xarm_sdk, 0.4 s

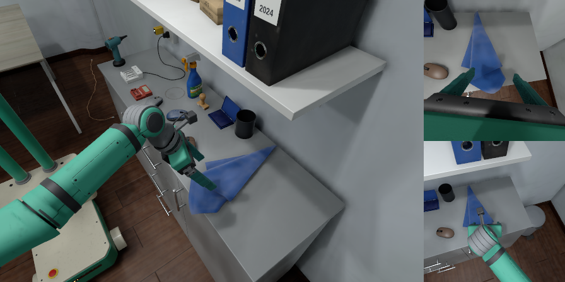R 419 587 157, 18 46 -87, 96 -28 6, 109. Camera 794 354 779, -55 38 -74, 57 82 0
arm.set_servo_cartesian([419.1, 587.4, 157.2, 176.3, -29.5, 75.7])
arm.set_gripper_position(722)

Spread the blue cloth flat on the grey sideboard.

arm.set_servo_cartesian([417.2, 600.1, 127.5, 177.6, -28.7, 58.2])
arm.set_gripper_position(556)
